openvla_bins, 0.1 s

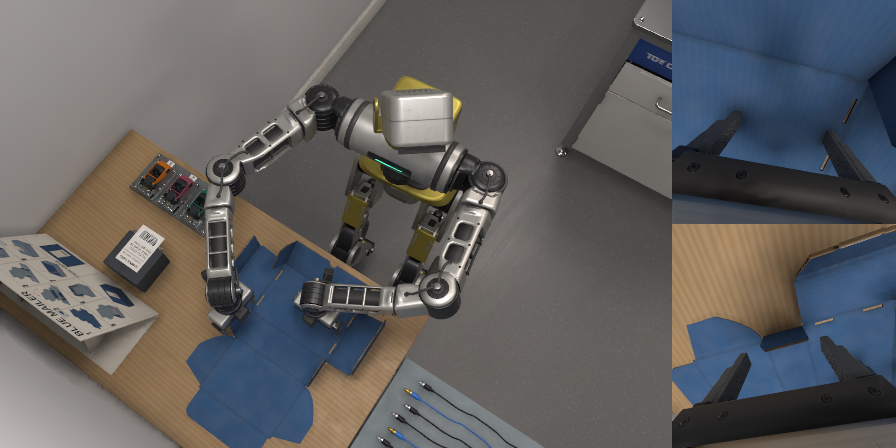R -247 230 1568, 3 38 92, 61 -74 29, 92. L -45 247 1631, 3 38 92, 83 51 -23, 107. Base. Camera 1615, -3 -38 -92

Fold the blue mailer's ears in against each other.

128 128 128 128 128 128 214 128 128 128 128 128 128 250 128 128 128
